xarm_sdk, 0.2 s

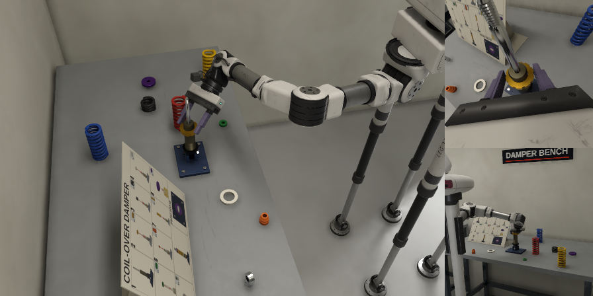R 847 -146 941, 67 46 -58, 57 -82 1, 57. Base. Camera 1057 861 1937, -20 -65 -73, -95 30 0
arm.set_servo_cartesian([847.3, -145.6, 940.6, 179.2, -54.6, 35.1])
arm.set_gripper_position(441)
base.move(0.0, 0.0, 0.0)

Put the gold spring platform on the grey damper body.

arm.set_servo_cartesian([847.3, -145.6, 898.6, 179.3, -54.5, 35.0])
arm.set_gripper_position(355)
